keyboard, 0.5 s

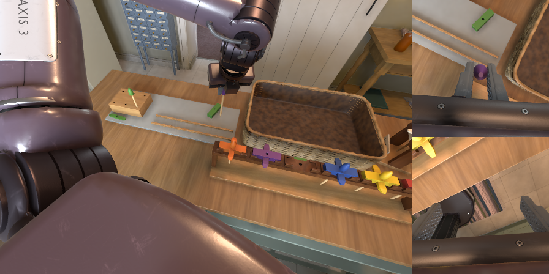R 554 368 64, 0 100 0, 80 0 -59, 110. L 56 369 442, -6 89 45, 99 1 11, 17. Base. Head 36 54. Camera 1543, 0 81 58, 100 0 0

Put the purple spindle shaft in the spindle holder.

L> d91 r14 s95 k4 q7 l1 x17
